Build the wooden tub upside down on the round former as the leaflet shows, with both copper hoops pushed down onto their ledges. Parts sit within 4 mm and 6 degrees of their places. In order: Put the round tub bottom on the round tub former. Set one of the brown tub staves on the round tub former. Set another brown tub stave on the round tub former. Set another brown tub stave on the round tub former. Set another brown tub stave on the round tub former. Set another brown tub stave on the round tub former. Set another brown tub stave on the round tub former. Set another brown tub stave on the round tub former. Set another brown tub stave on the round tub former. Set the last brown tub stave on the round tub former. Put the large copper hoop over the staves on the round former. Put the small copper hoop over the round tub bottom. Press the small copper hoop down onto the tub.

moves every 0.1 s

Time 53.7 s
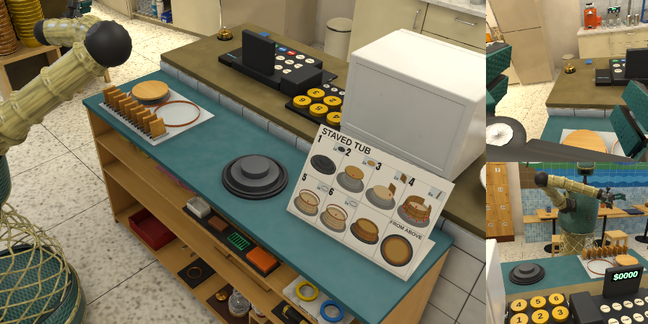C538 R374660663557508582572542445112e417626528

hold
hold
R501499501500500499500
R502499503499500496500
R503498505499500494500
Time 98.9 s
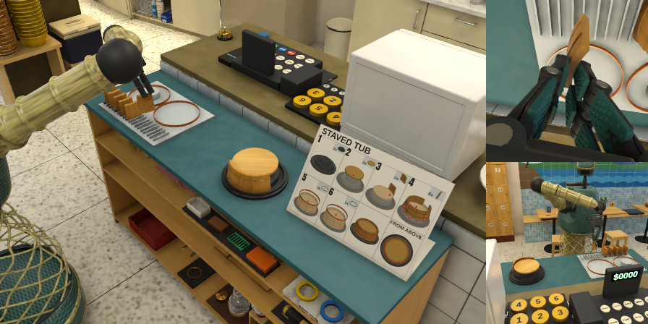C538 R411722635532595502462511592010e423635522

R549496457499541500500
R549500456499542500500
R548501455499543500500e504509473
R548500455500543500500e504511472
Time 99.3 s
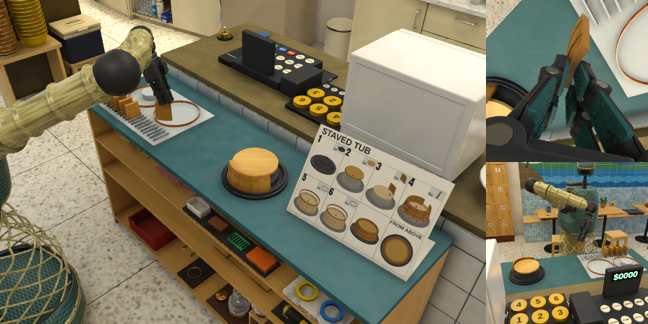C538 R430721618527595484516512598010e425638509

R548500455500543499500e503511473
R547501455499543499500
R546501455499542500500
R545500456499542500500
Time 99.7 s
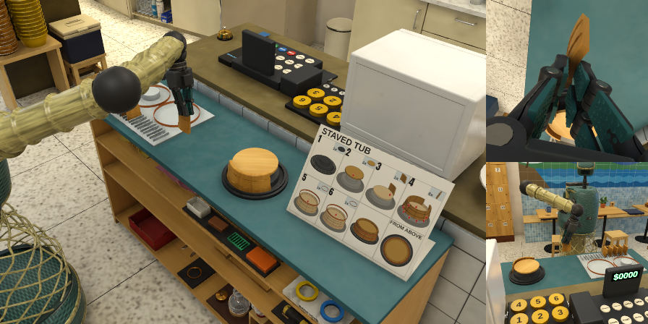C538 R453721596509595470577512562010e426643497

R545500456499542500500
R544501457499542499500
R543501458500542499500
R540503461500538499500
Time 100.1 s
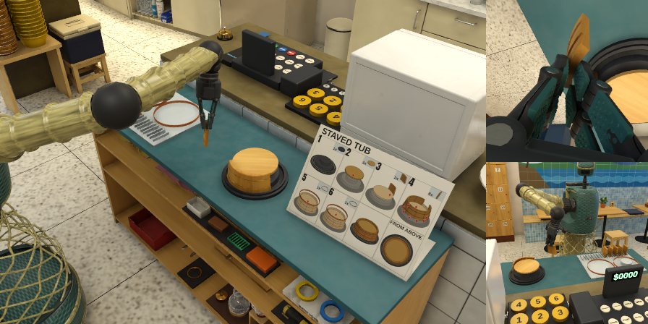C538 R473721577489595470599513503010e426649488

R536507467499531500500
R526514477499519500500
R515517487499509499500
R506512494
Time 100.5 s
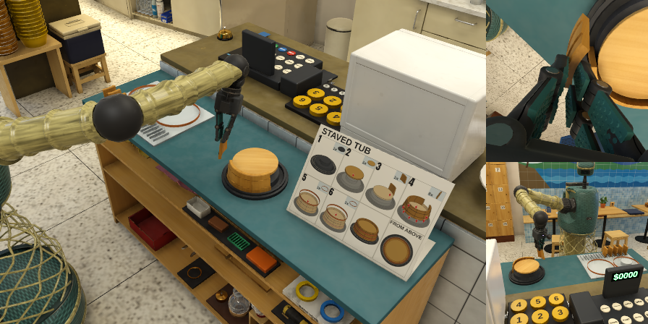C538 R485727566479594474595513471010e427653484

hold
hold
hold
hold
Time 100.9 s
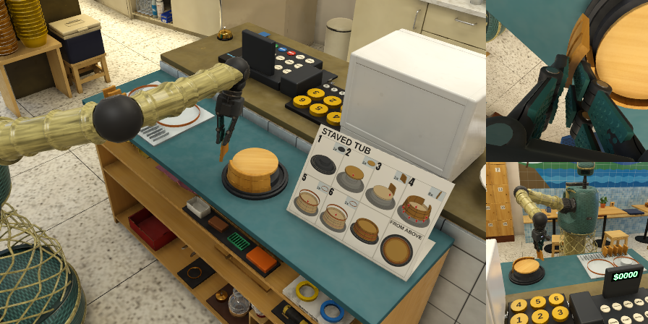C538 R485728566480594474595512471010e427654484

hold
R499499501
hold
hold
hold
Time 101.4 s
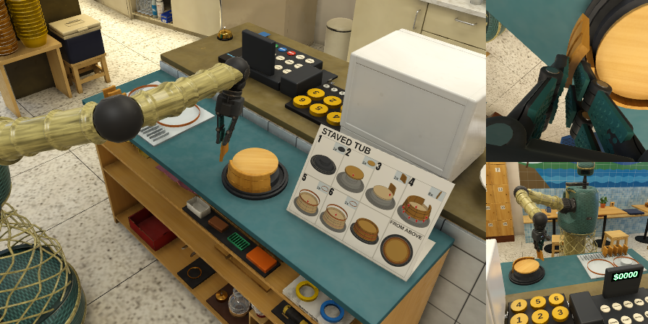C538 R485728566480594474595512471010e428654484

R504508499
R509517498
R511522498
R510522498500499500500
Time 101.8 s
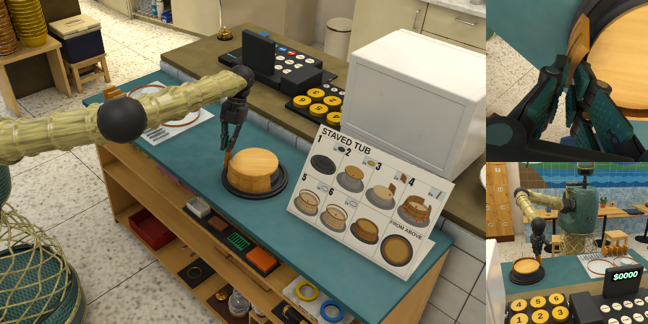C538 R489736565479594474595513471010e429656486

R507518498
R504514498500499500500
R502510498500499500500
R501508499
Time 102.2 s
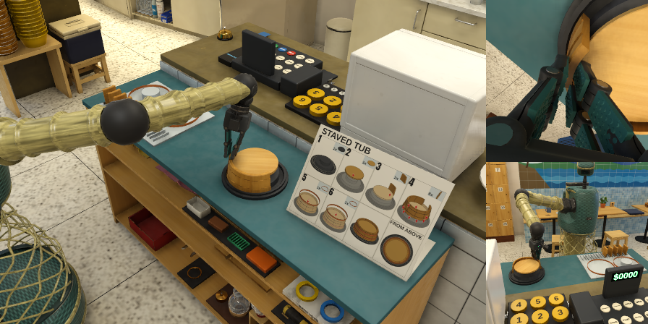C538 R491742564479594474595513473010e430658488

R500505500
hold
hold
R499501500500500500510
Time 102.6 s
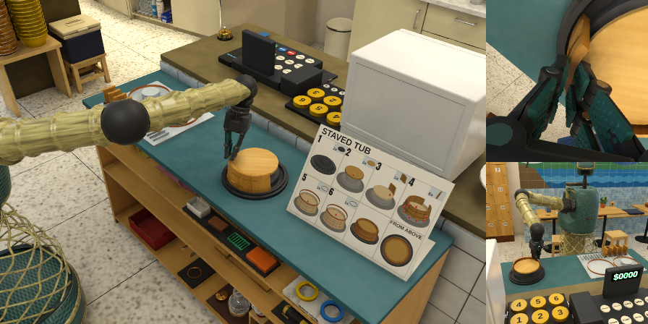C538 R492742564479594473595513473010e430659488

R499501500500500500508
hold
hold
R499493500
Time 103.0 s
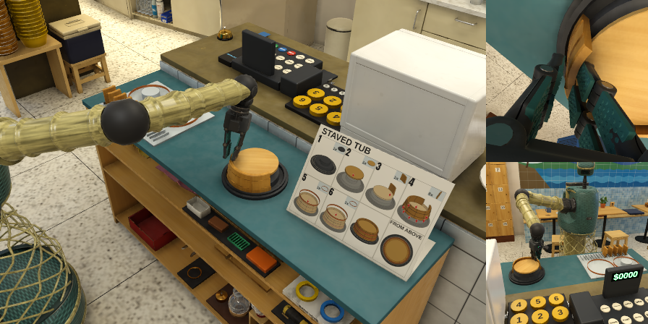C538 R491742564479594473595513473018e430659488

R499481501500499500500
R490475509500493500500
R474480522500482500500
R463488533500473500503
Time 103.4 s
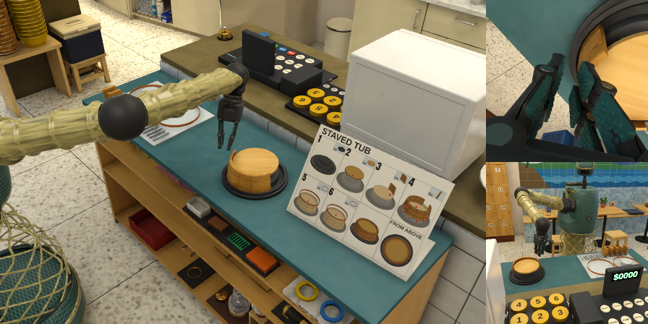C538 R485734570485594470599513492019e429655489

R457494539499468500500
R454497541499466500500e500492514
R454498542500466500500e500492515
R455500540501466500500
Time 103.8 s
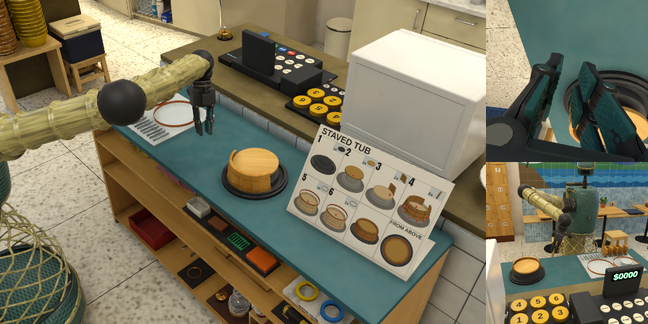C538 R465733589503594466590513542021e428650495

R456501540501466500500
R455500542500466500503
R453499543500466501500
R452499543500466501500
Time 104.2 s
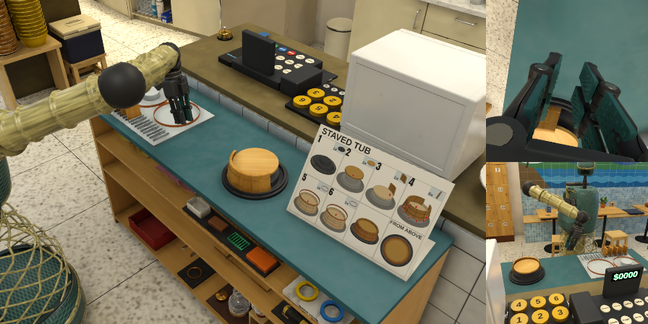C538 R447733605517594471561513578024e427644506

R453499542500466500500
R453499542501466500503
R452499543501465501500
R452499542500465501500e496495530
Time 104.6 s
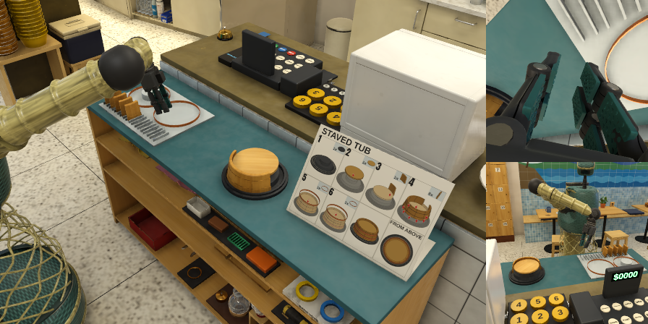C538 R423732626530594486506513599027e425638520

R452499543500466501500e496497531
R451500543501466501500
R451500543501466501500
R453501541501467500503
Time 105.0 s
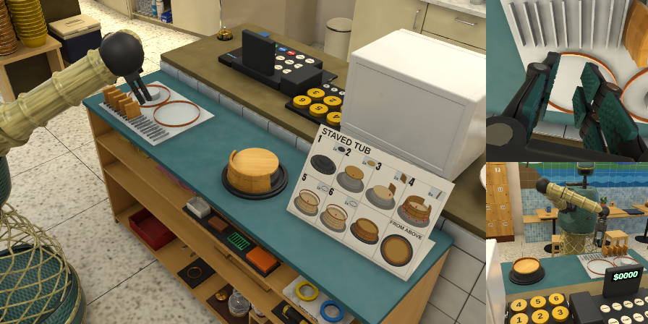C538 R402732644533594503456513589027e422636535

R456504538500470500500
R465510529500478501500
R479517519501488501500
R491517509501495501500
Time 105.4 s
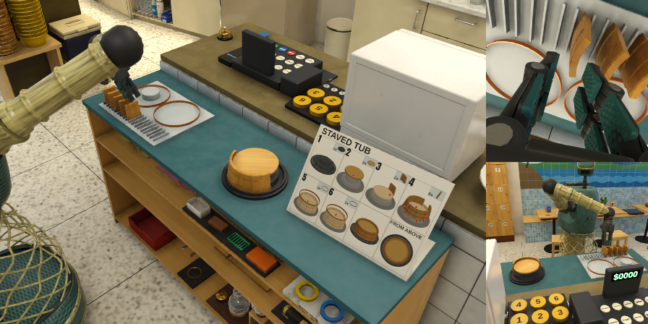C538 R389738655531594512433513573030e420637548

R497509504
Re503505500
R500499500
hold
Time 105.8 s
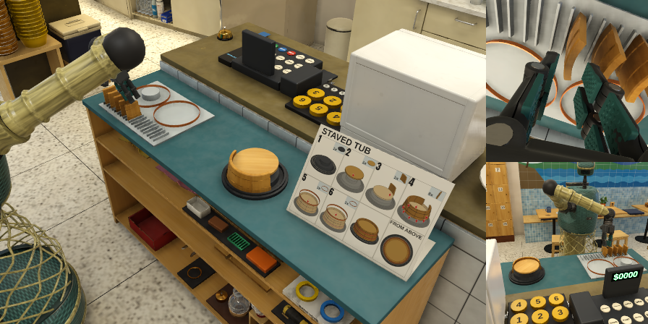C538 R388739655530595512432512573030e421639549

R501503500500500500494
R503510501
R504512501500499500488
R503508500
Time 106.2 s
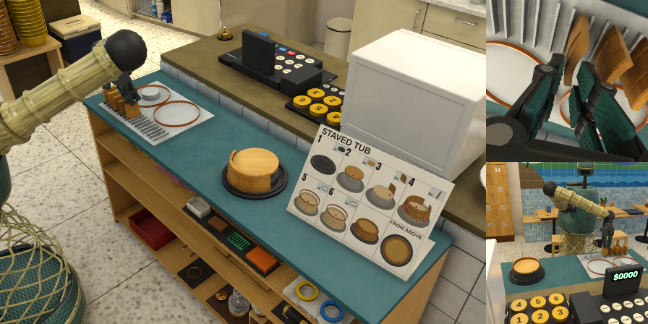C538 R389742656530595512432512572018e421640549

R501502500500500500482
hold
hold
hold
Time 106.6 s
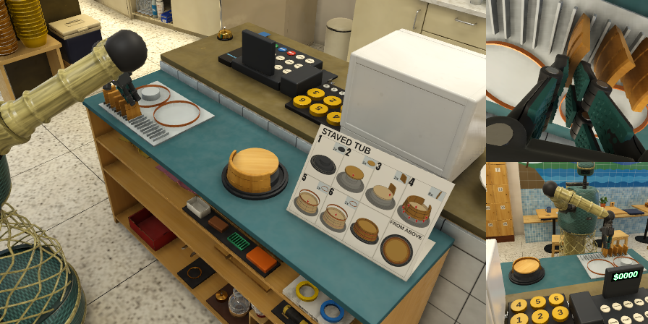C538 R390743656530595512432512572010e421641549

R500493500
R500481500500501500500
R506467495500506500500
R517458487500514500500
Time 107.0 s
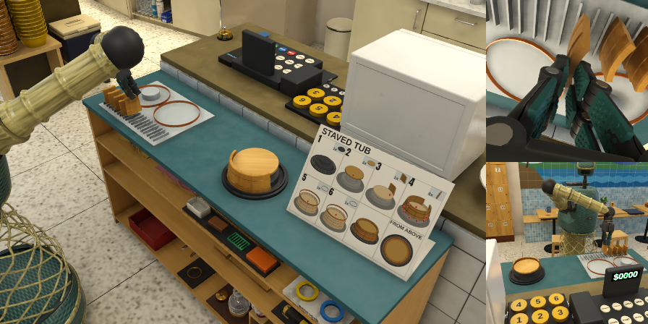C538 R392733654531595511437512577010e420637546

R530459479500524500500
R541468473500533500500
R549480468500541500500
R552492464499546500500e504501478
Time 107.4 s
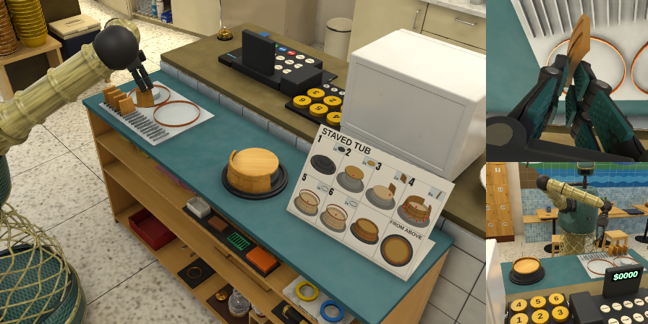C538 R408721644532595497476511596010e420631534

R553499462499547500500
R553501462500548500500
R552500462500548500500
R551500462499548500500
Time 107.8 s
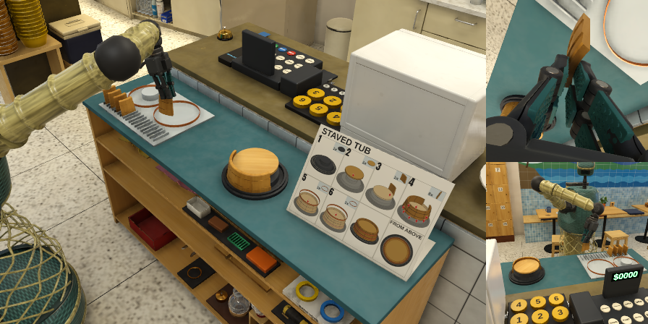C538 R434721625518595475554512584010e422634524

R551501463499548500500
R550501463500548499500
R549500463500548499500
R548499464500547500500
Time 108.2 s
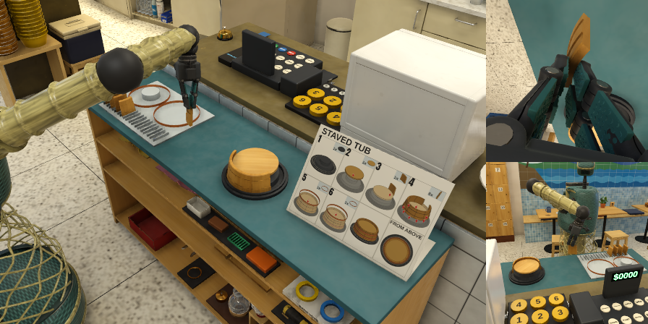C538 R456721609496595468596512525010e425638515

R548500466500547500500
R548501466499547500500
R547500467499546500500
R547500468500546499500
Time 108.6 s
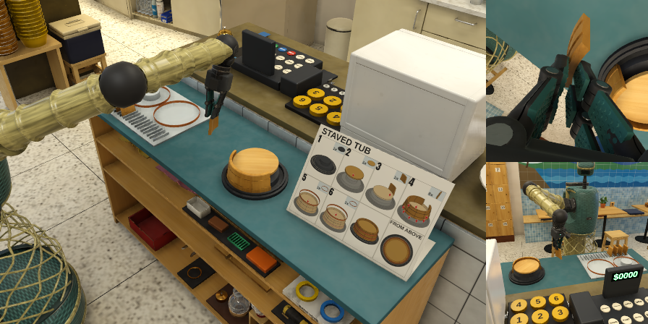C538 R477721594475594478588513455010e427644508

R544501470500543499500
R539504474500538499500
R531510480500527499500
R520516486500514499500
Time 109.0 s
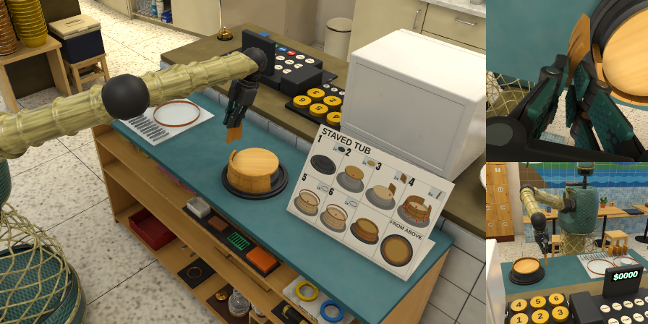C538 R494724583468594493556513418010e429649502

R510515493500505499500
R503507498
R500500500500500500500
hold
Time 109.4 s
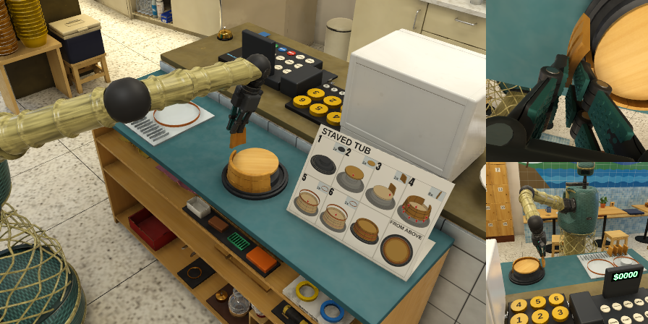C538 R495728582468594494554513417010e430651502

hold
R501508496500499500500
R504517492
R505522490501499501500
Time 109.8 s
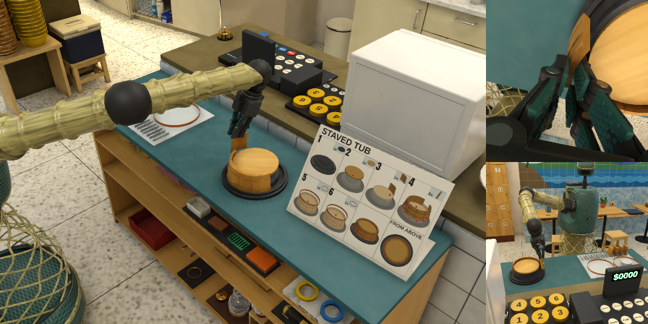C538 R497733579468594493554513417010e431653501

R505522490501498501500
R503518493500498500500
R501514495
R500510498500499499500
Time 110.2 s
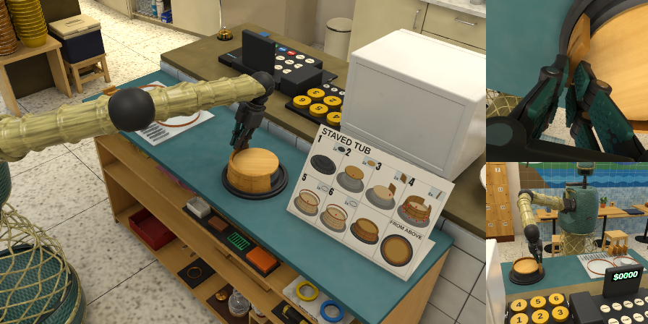C538 R498740577467594493556514418010e432657500

R499508499
hold
hold
hold
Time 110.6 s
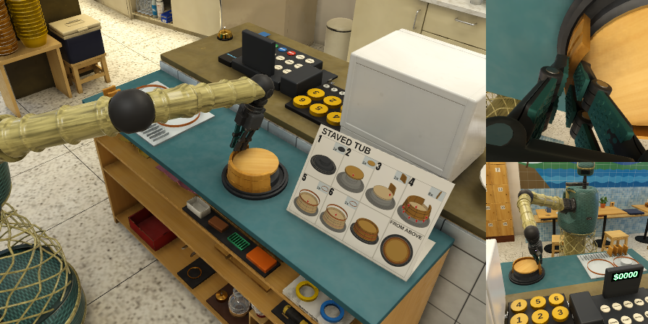C538 R498742576468594493557514419010e432658500

R499500500500500500510
R499500500500500500508
hold
hold
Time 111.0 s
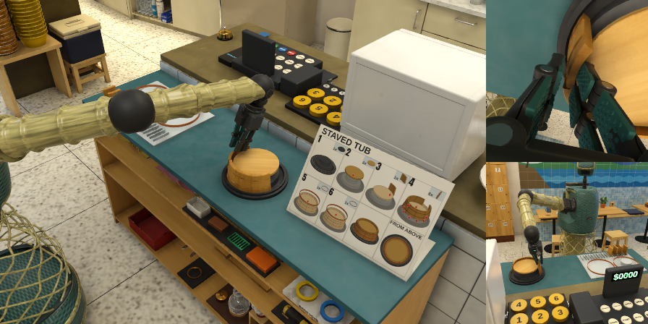C538 R498742576467594493557514419018e432658499

R499493501
R499481501500499500500
R490475507500492500500
R475480517500480500500
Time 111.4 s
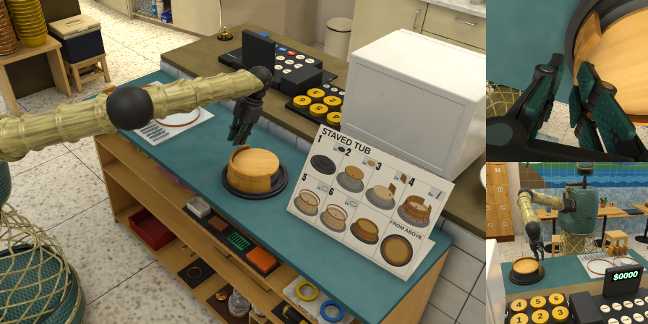C538 R495735578468594491564514425018e431655499

R462489527499470500503
R456495532499463499500
R452497535500461499500
R452498535500461500500
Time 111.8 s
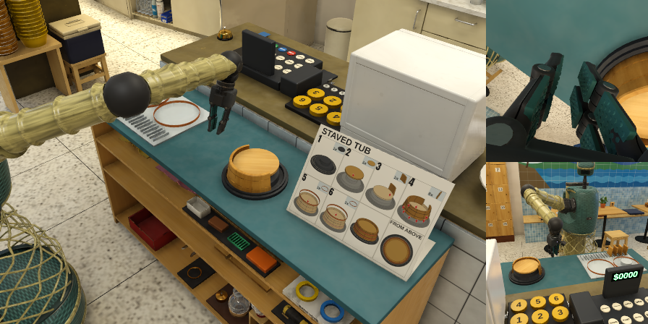C538 R476733592479595475595513471021e429649504

R454499534499460500500
R455500534499460500500
R453499536500461500503
R451498537500461500500
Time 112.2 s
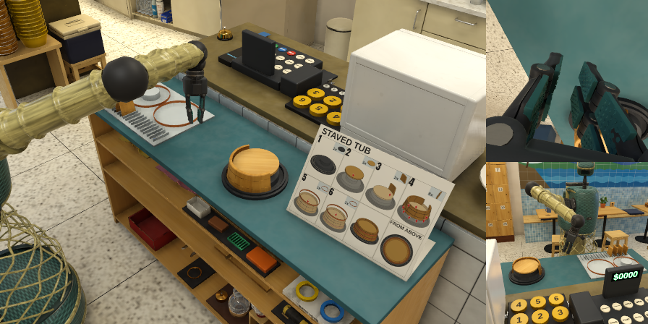C538 R458733606496594467596512524023e427643514

R452498537500461500500
R452499537500461501500
R452500538500461501500
R451499538500461500500
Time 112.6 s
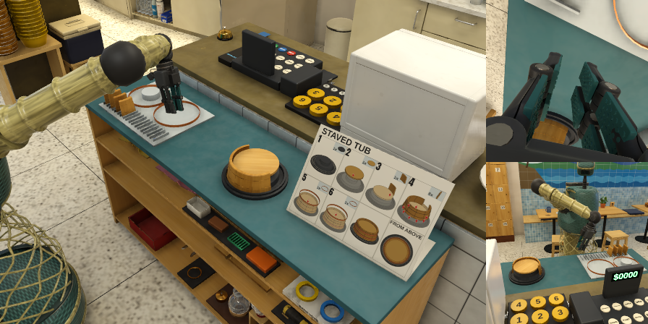C538 R434733624517594472559513580024e425638526

R450499538500461500503
R450499538500461500500
R450500538500460501500
R450500538500460501500
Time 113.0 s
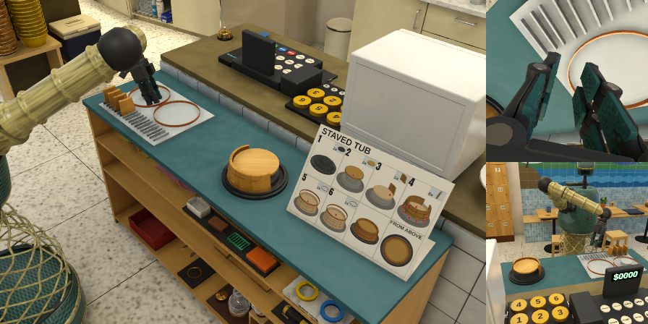C538 R414732639529594484510513599027e421634538

R449499538501461500500
R448499538501461500500
R450502536500463501503
R455506532500467501500e497507524
